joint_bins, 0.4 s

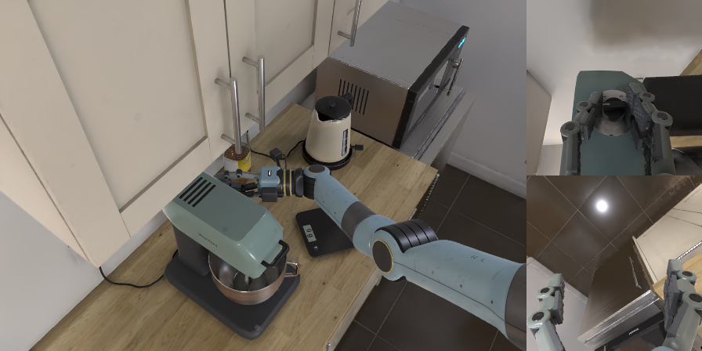R joints 30 0 86 0 -115 0, 515 -241 229, 0 0 -100, 0 100 0, 104. L joints 44 12 26 94 64 17, 615 598 262, 26 96 -7, -6 -6 -100, 28. Torso joints 663. Camera -70 633 1093, 63 -13 -76, -21 -98 -1

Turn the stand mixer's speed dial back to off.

128 128 128 128 128 128 255 128 128 128 129 128 127 121 128
